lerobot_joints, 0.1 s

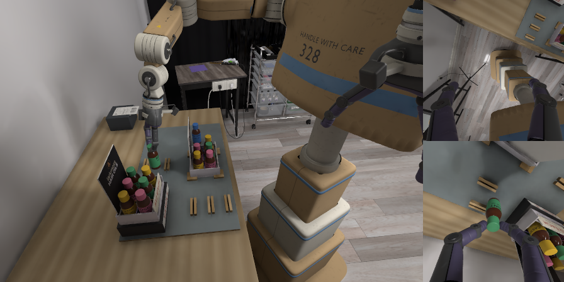R joints 95 30 -117 81 -56 -4 51, 509 -281 144, 26 1 -96, -2 100 0, 18, tips 0 -18 146, 0 16 146. L joints 137 31 -96 138 -70 40 -68, 242 192 376, 0 0 -100, 0 -100 0, 126, tips 0 75 146, 0 -74 147. Torso joints 645. Base. Camera 564 300 591, -34 -70 -63, -88 47 -4
{"right_j1.pos": 95.0, "right_j2.pos": 30.0, "right_j3.pos": -117.3, "right_j4.pos": 81.4, "right_j5.pos": -56.2, "right_j6.pos": -4.4, "right_j7.pos": 51.1, "right_grip.pos": 14, "right_thumb_x.pos": 0.0, "right_thumb_y.pos": -18.2, "right_thumb_z.pos": 145.9, "right_index_x.pos": 0.0, "right_index_y.pos": 16.2, "right_index_z.pos": 146.3, "left_j1.pos": 136.9, "left_j2.pos": 31.0, "left_j3.pos": -95.9, "left_j4.pos": 137.6, "left_j5.pos": -70.4, "left_j6.pos": 40.2, "left_j7.pos": -68.3, "left_grip.pos": 100, "left_thumb_x.pos": 0.0, "left_thumb_y.pos": 74.6, "left_thumb_z.pos": 146.0, "left_index_x.pos": 0.0, "left_index_y.pos": -74.0, "left_index_z.pos": 146.6, "t1.pos": 644.6, "forward.pos": 0.0, "left.pos": 0.0, "turn_left.pos": 0.0}

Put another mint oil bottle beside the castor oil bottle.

{"right_j1.pos": 101.6, "right_j2.pos": 34.5, "right_j3.pos": -114.3, "right_j4.pos": 92.3, "right_j5.pos": -63.5, "right_j6.pos": -4.1, "right_j7.pos": 56.3, "right_grip.pos": 3, "right_thumb_x.pos": 0.0, "right_thumb_y.pos": -5.8, "right_thumb_z.pos": 141.2, "right_index_x.pos": 0.0, "right_index_y.pos": -3.4, "right_index_z.pos": 138.4, "left_j1.pos": 136.9, "left_j2.pos": 31.0, "left_j3.pos": -95.9, "left_j4.pos": 137.6, "left_j5.pos": -70.4, "left_j6.pos": 40.1, "left_j7.pos": -68.3, "left_grip.pos": 100, "left_thumb_x.pos": 0.0, "left_thumb_y.pos": 74.6, "left_thumb_z.pos": 146.0, "left_index_x.pos": 0.0, "left_index_y.pos": -74.0, "left_index_z.pos": 146.6, "t1.pos": 644.7, "forward.pos": 0.0, "left.pos": 0.0, "turn_left.pos": 0.0}
